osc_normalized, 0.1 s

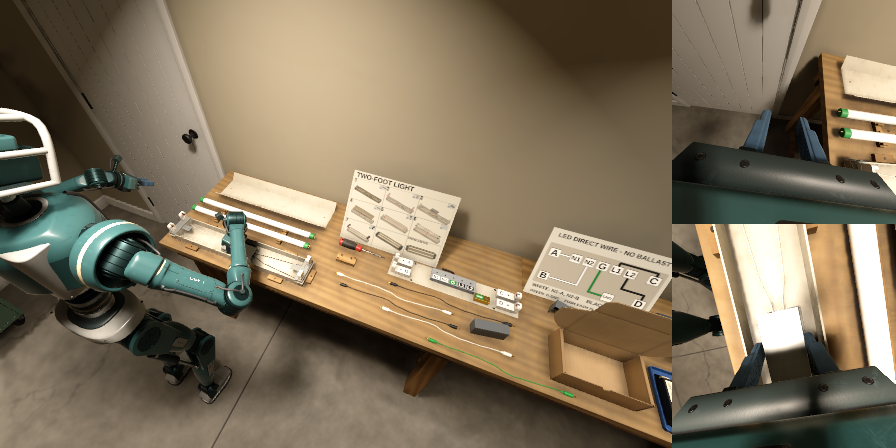R 391 -223 35, 3 33 -94, 100 1 3, 55. L 472 256 147, 74 -6 -67, -7 -100 1, 37. Base. Camera -146 -892 1050, 61 24 -76, 39 -92 1

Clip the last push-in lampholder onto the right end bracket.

[0.002, -0.001, -0.006, 0.004, 0.009, 0.000, 0.17, 0.000, 0.000, 0.000, 0.000, 0.000, 0.000, 0.33, 0.000, 0.000, 0.000]
